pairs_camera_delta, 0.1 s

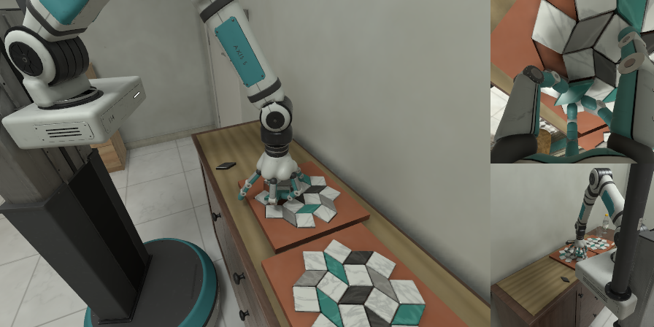R 91 91 671, 8 81 58, 33 52 -78, 29, tips 0 -23 132, 98 -32 140, 13 18 132, -13 18 132, -98 -32 140. Base. Camera 1315, -6 -82 -57

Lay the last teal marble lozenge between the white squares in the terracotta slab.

position x=+3 y=+4 z=-2 rotation rx=-0.1 ry=+0.0 rz=-0.4 grip=-4 thumb thumb_x=+0 thumb_y=+1 thumb_z=-2 index index_x=+0 index_y=+0 index_z=+0 middle middle_x=-1 middle_y=-2 middle_z=-1 ring ring_x=+1 ring_y=-1 ring_z=-1 little little_x=-1 little_y=+0 little_z=+0 | base forward=+0 left=+0 turn_left=+0.0
